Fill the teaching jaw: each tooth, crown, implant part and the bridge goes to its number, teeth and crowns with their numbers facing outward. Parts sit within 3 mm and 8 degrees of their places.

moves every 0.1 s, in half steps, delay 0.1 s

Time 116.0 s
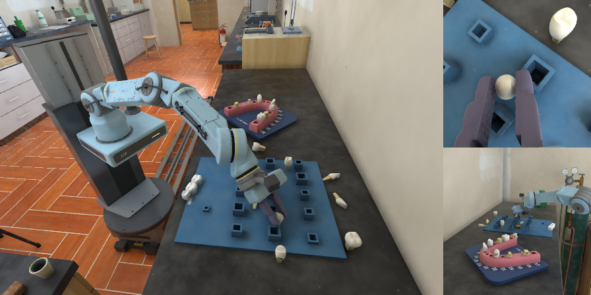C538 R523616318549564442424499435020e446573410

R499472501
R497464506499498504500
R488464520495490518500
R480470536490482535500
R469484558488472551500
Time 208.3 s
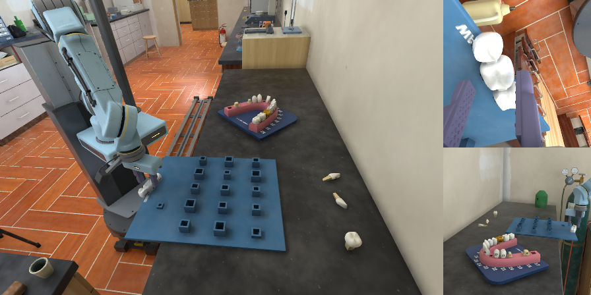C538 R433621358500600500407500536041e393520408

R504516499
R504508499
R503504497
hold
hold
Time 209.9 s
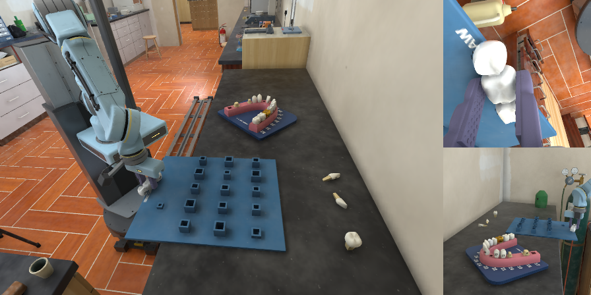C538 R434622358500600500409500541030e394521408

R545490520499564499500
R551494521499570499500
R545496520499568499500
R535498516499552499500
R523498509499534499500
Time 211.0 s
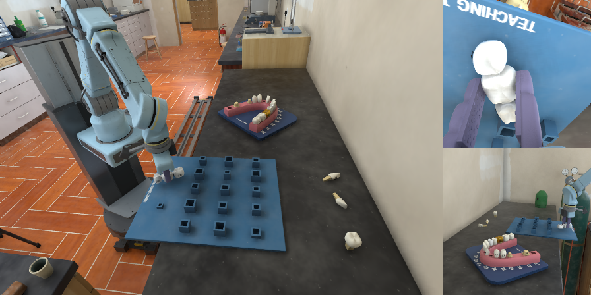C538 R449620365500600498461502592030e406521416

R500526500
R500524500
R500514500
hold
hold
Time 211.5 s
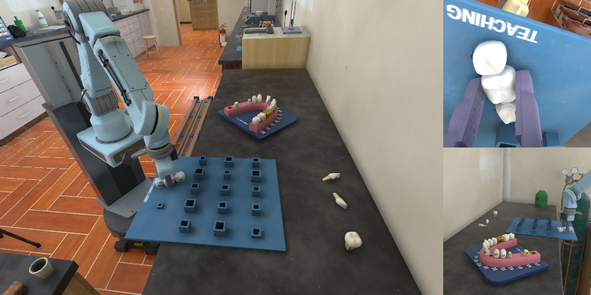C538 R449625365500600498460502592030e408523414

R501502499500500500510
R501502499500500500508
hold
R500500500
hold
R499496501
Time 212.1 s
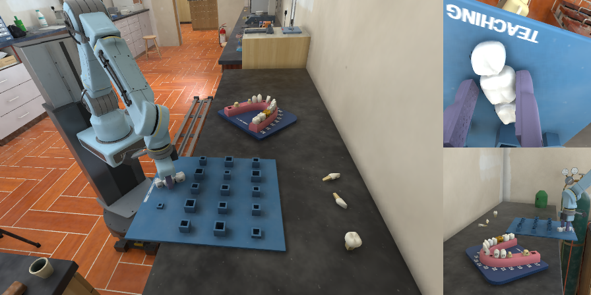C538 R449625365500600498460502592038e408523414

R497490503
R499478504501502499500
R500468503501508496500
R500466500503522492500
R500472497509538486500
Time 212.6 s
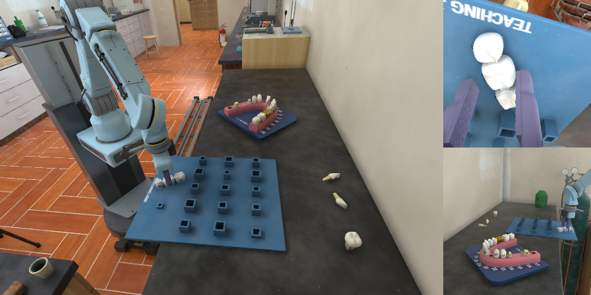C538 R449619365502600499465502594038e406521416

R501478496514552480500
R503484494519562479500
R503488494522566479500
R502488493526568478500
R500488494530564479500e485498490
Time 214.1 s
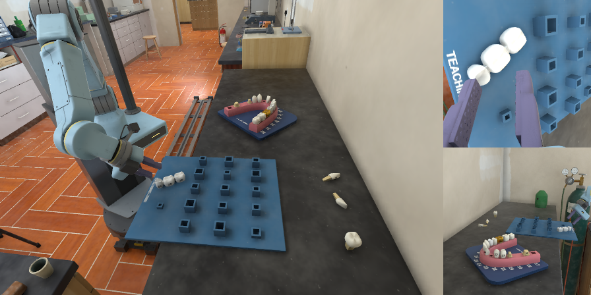C538 R447609360566570527573432495035e392522405

R485510487558542494500
R483516486562538495500
R483522486565536495500
R479526484565534495500
R476528484567530497500
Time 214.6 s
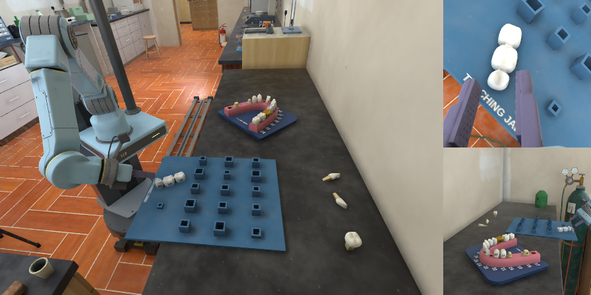C538 R443613356581548534556452433035e390529395

R476526484565524498500
R479524484561520499500
R480520488548516498500
R486514491531510498500
R493506496514504500500
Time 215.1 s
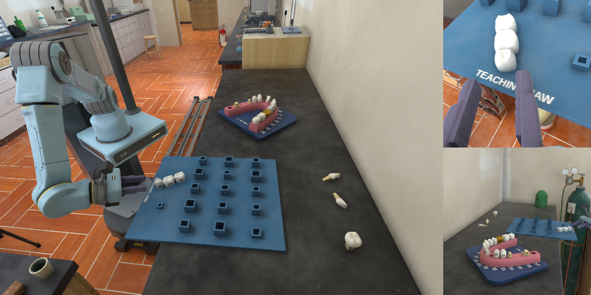C538 R437619352589527537539495408035e386541383

hold
hold
hold
R514504506
R527506513
R534510515
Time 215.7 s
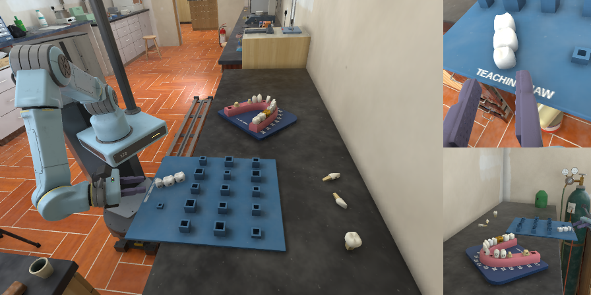C538 R437620352589526537538499408035e386543382

R531508512
R528508512
R522506512
R511504509
R506502509
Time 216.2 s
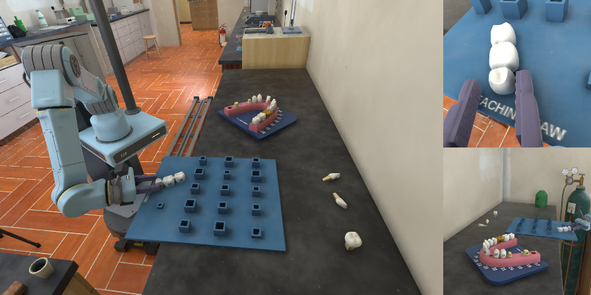C538 R445622355589526537538499408035e392543383

hold
hold
R500500500500500500465
hold
hold
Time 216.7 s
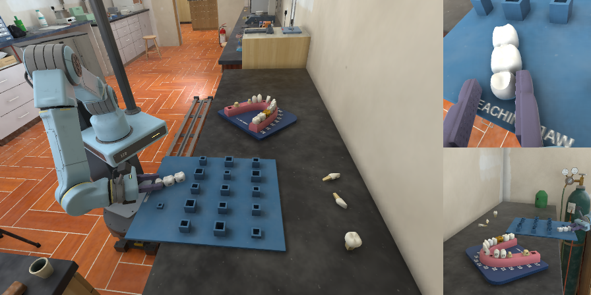C538 R446623356589526537538499408035e392543384

hold
hold
hold
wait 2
R500494500
R503486500
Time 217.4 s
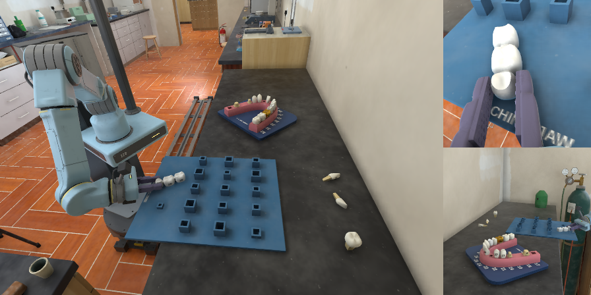C538 R446622356589526537538499408022e392543384

R508476500501500501500
R520466500506500503500
R544464502510504507500
R568468504513506510500
R593476501517510514500
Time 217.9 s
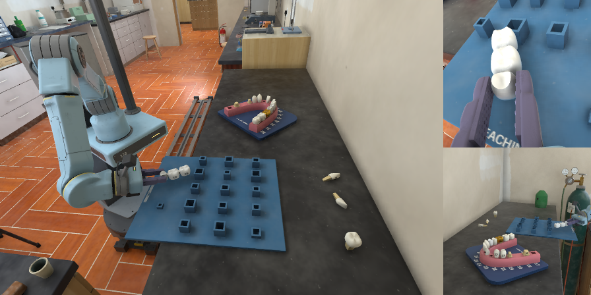C538 R453615357589528537537505407022e395539388

R608484496520514517500
R618490492517518517500
R622492485514522517500
R623494475510526516500
R619494465503530514500
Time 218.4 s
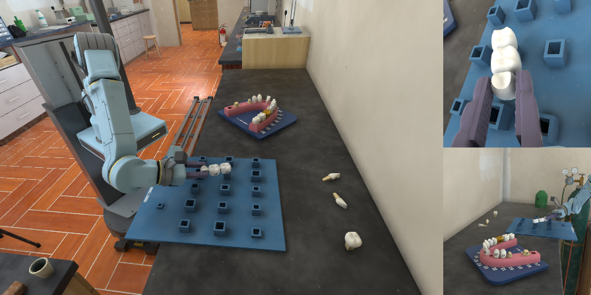C538 R484611354589537528520525405022e414541398

R615494455497534511500
R613492446491536508500e567542535
R613494435486540505500
R609496428482544501500
R599498424477546494500
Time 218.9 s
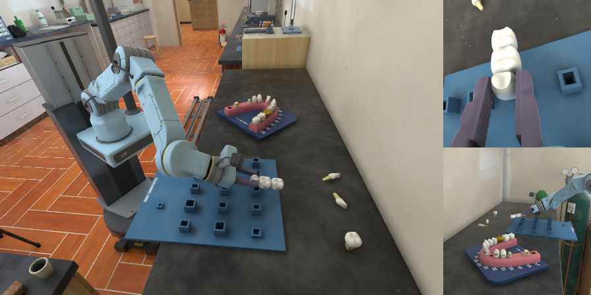C538 R516609340589545496486520403022e432552406

R592498422475544491500
R573500432475538491500
R557500441476534490500
R550500448480530488500
R540500458485522490500
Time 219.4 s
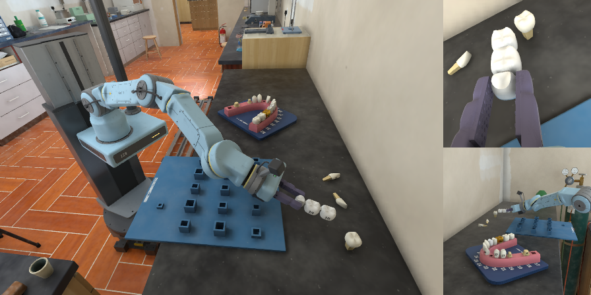C538 R537608322584533456453503412022e443573406

R532502467486518491500
R517498478489512494500
hold
hold
hold
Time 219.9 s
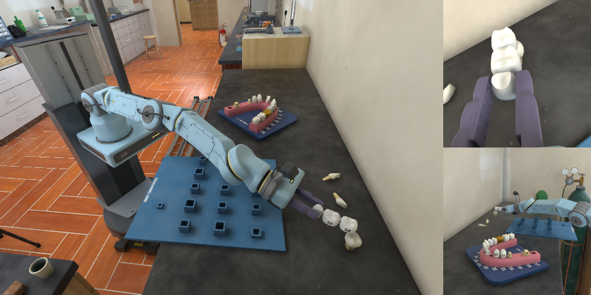C538 R543608316580525445443498418022e444591401

hold
hold
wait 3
R503508497499502499500
R503516497
R503520497499502499500
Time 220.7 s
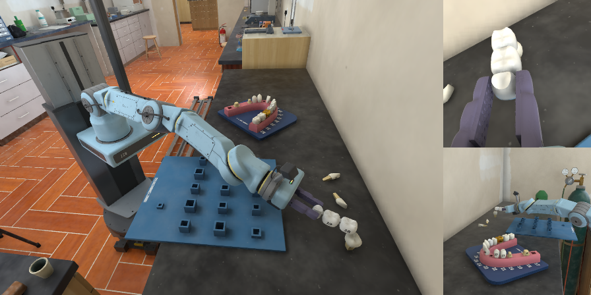C538 R543609316579524444443498418022e444592401

R501514499
R500514500
R500510500
R497506500
R496504501
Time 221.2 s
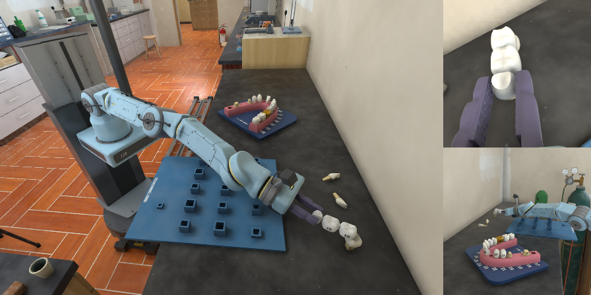C538 R544613316579523443442498419022e443596400

R494504506
R493504510e507454516
R491504508
R490502510
R491502508
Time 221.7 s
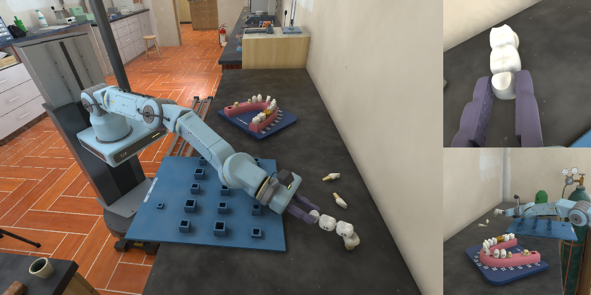C538 R542613317579523443442498419022e445589402

R490498507
R490490507
R490482510
R489474508
R486470511
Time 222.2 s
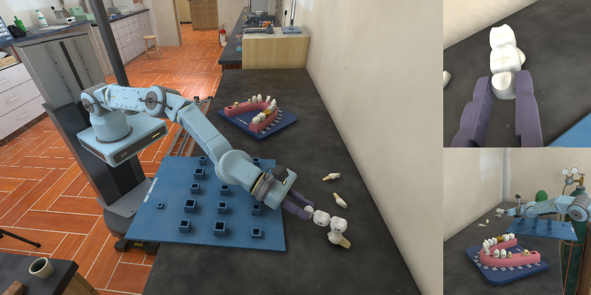C538 R539612319579523443442498419022e447581408

R483472514
R483480514
R489490508
R494496503
R500500500
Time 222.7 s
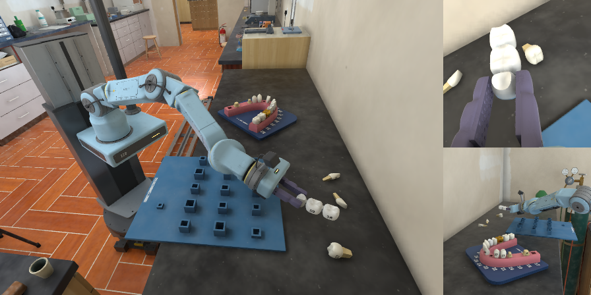C538 R535606322579523443442498419022e448572414

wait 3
R501500501
hold
R501500501
R501500501
hold
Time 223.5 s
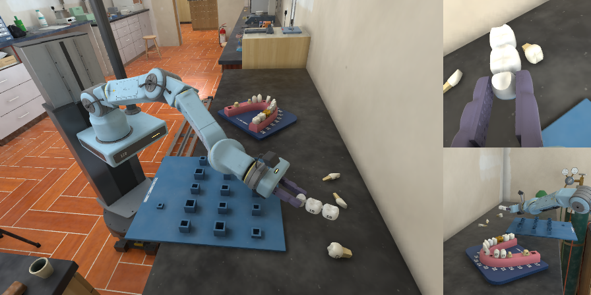C538 R535606322579523443442498419022e448572414

hold
R504500490503504503500
R507498482503508506500
R507502479504508507500
R506504480504508507500
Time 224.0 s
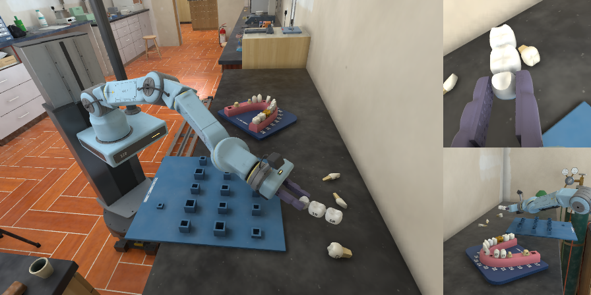C538 R537606320576527441439497421022e446573411

R503504483501506504500
R502504490500502503500
R504502493501502501500
R504504493
R506510497501502501500e483520471
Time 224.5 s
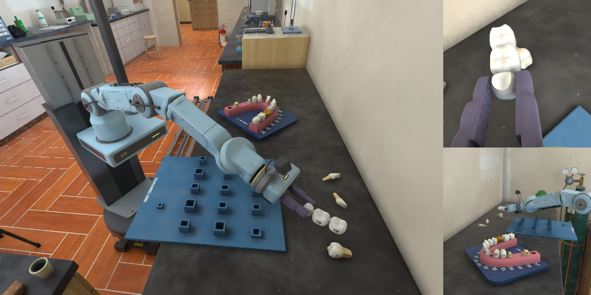C538 R538607317572530438436497424022e441576401

R504508496500502503500e481524469
R499500487500504503500e483528471
R503506486501506501500e495550480
R506522483503506503500e516578496
R502530484503504503500e517566506
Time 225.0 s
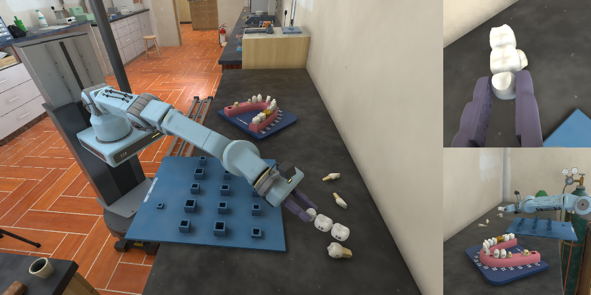C538 R539610314569533435433495426022e437584394

R501522496e510534504
R500514500
R501514501
R501512501
R501508501
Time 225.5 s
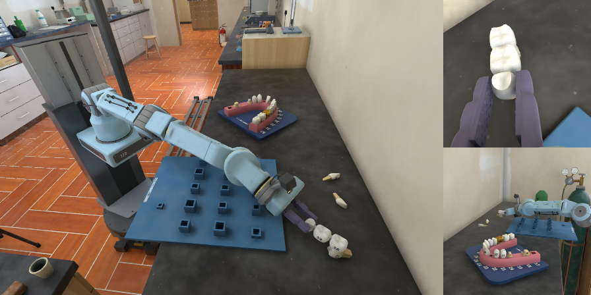C538 R539615313568534435432495427022e439594395

R494500506503502506500
R486494511508502511500
R481490512513500516500
R483488514514500514500
R486492517510498510500
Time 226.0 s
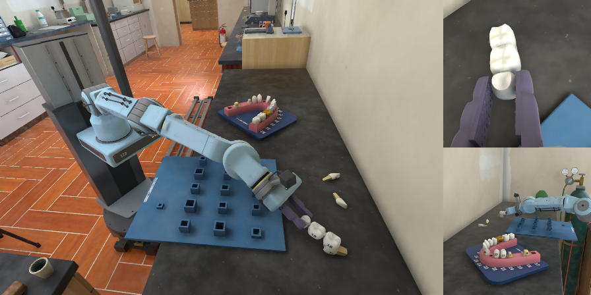C538 R536614315564544437432494427022e437587394

R486494517506498506500
R481496515
R479498515
R480500517
R481502515
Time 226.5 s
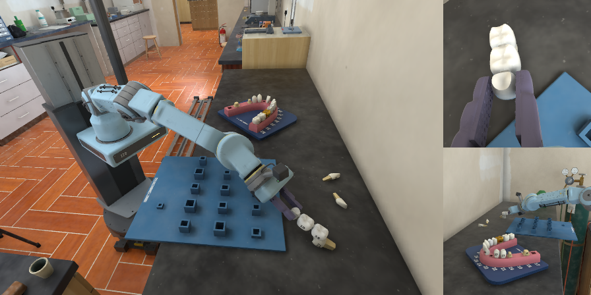C538 R531613319563548439433494426022e432574392

R481502518
R480502517
R480502517
R480502517
R480502517500502503500
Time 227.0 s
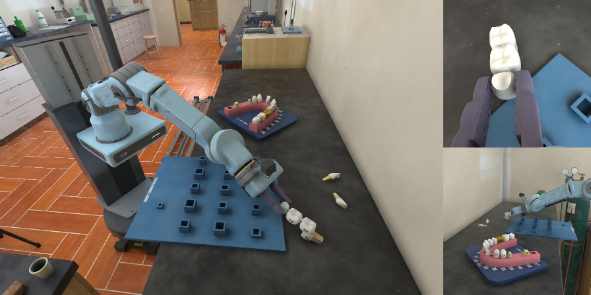C538 R526613324563548439433494426022e431562397

R479502515
R477502517
R477502517
R480502517
R481502515
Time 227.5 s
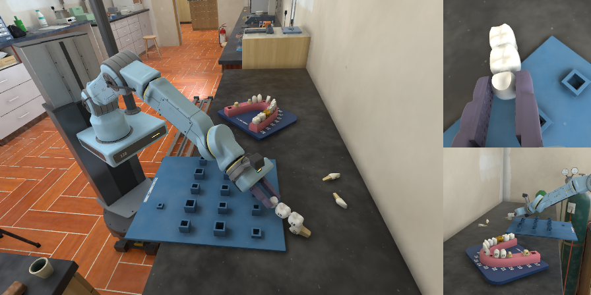C538 R521613328562548438432494427022e428554399

R489494508
R497486503
R497468506
R490454510
R479454515
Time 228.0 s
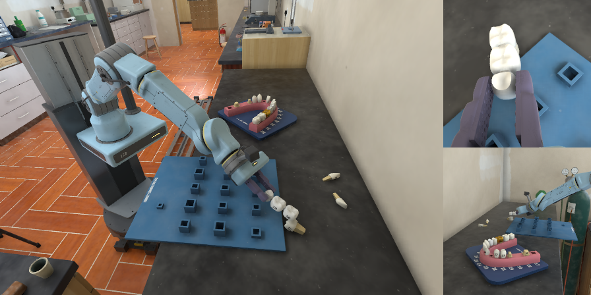C538 R518609330562549439432494427022e425550400

R474464522
R480480517
hold
R501502501
hold
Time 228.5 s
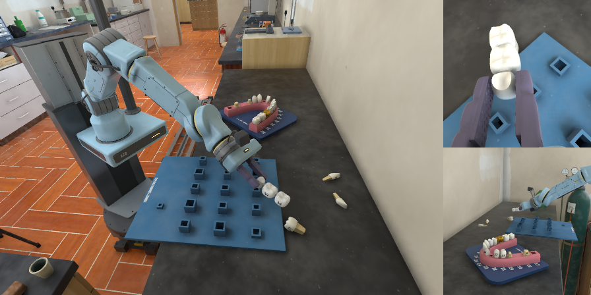C538 R514603334562549439432494427022e420541402

hold
hold
R514512486503500500500
R529528472504500501500
R536534471
R529528475
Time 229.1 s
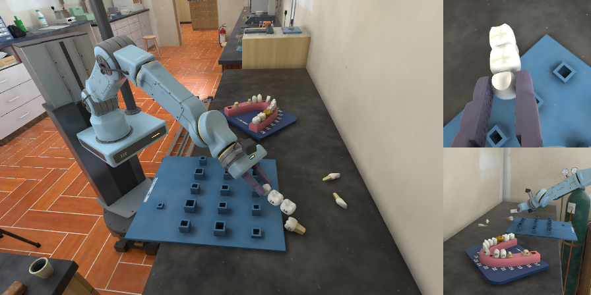C538 R518607330561551440432495427022e425545403

R516526485
R507526493
R501520499
R499516499
R500510503
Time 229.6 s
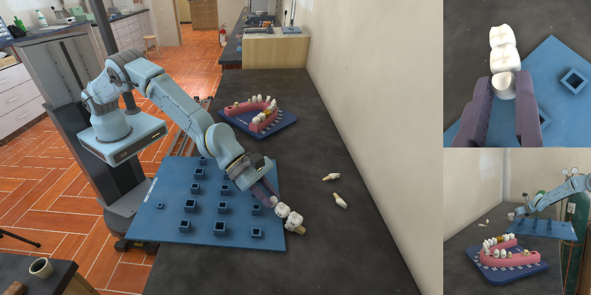C538 R521613327561551439432494427022e430553402

R503504509
R503500514
R503500520
R502500525
R505500528
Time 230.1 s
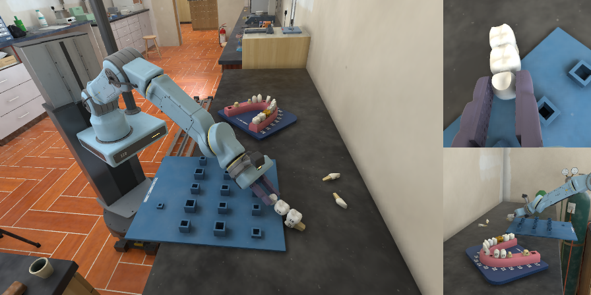C538 R521614331562550439432494427022e429553401

R507500530
R505500531
R507500533
R505500531
R504500527
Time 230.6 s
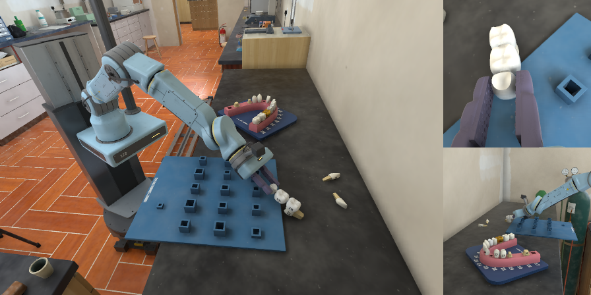C538 R523614339562551440432495427022e428550403

R505500526
R504500521
R503500517
R501494507
R501484501
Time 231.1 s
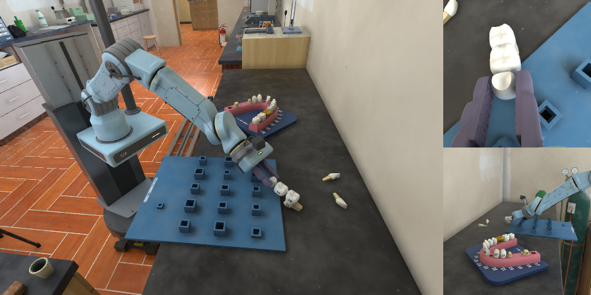C538 R524614345562551440432495427022e428548405

R500470503
R503458509
R511460506
R521468499
R518482499
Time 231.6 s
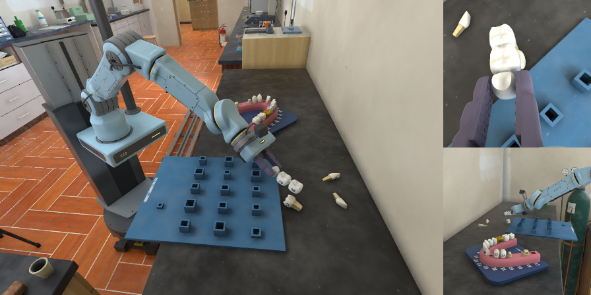C538 R526605346562551440432495427022e429544409

R508492500
hold
hold
R521502493497498497500
R545504489496494496500
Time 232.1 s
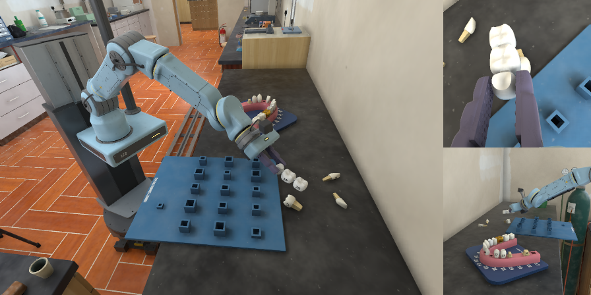C538 R528604346562550439432494426022e430544411

R554508489497492494500
R553506488496492493500
R553512488496492493500
R557518490496492493500
R557522490496492493500
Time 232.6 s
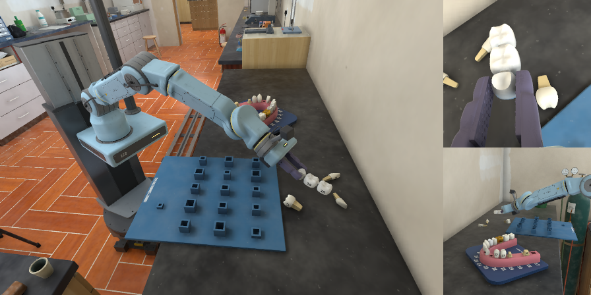C538 R543607343568545442438495422022e437558407

R555526488496492493500
R547526488494492494500
R538522491494494494500
R535520493497496494500
R521522493
